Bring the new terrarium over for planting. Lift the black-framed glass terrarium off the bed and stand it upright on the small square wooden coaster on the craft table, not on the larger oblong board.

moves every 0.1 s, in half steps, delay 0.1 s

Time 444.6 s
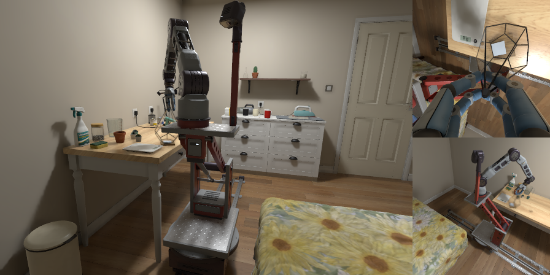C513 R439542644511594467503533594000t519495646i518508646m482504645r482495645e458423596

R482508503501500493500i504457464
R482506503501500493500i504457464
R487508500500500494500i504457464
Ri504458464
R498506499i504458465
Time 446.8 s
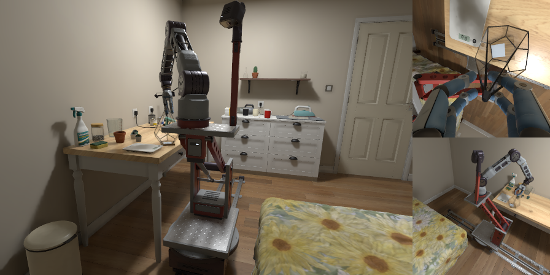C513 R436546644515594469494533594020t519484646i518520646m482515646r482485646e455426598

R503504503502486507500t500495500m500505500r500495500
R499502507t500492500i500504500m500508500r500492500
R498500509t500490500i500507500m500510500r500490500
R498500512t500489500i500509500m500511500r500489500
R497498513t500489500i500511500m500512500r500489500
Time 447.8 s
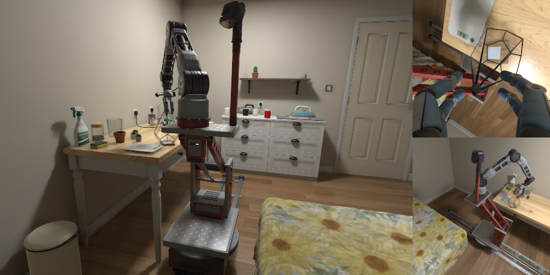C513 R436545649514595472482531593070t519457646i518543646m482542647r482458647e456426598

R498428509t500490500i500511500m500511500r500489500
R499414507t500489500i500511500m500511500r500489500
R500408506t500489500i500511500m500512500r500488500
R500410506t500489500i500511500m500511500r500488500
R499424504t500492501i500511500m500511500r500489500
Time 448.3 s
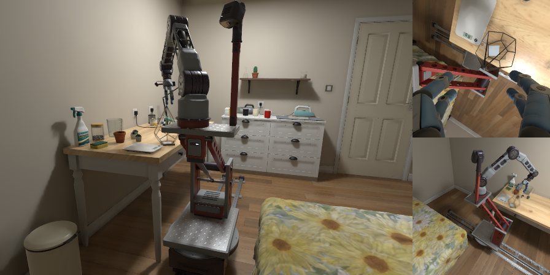C513 R436525651514595472481530593105t519440646i518561647m482560647r482441647e458420592

R500444503t500490501i500509500m500511500r500490500
R500464503t500493500
R500478500i500502500r500497500
hold
hold
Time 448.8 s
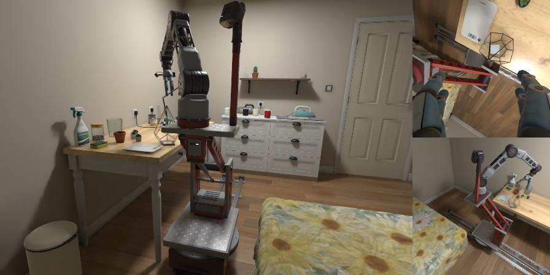C513 R436511651514595472482530593126t519426647i518574646m482575647r482426647e460416588

hold
hold
hold
hold
hold
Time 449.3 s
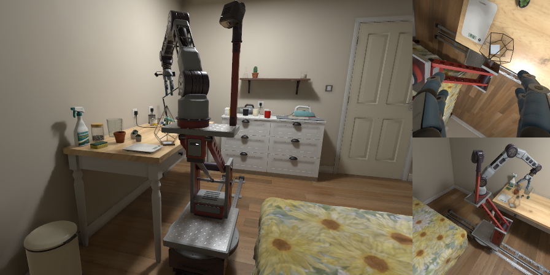C513 R436510651514595472482531593126t519426647i518574646m482574647r482426647e460416588

hold
hold
hold
hold
hold
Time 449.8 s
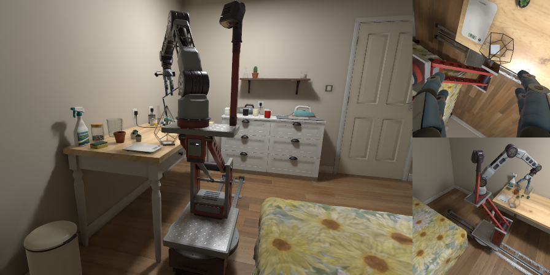C513 R436510651514595472482531593126t519426647i518574646m482574647r482426647e460416588

done
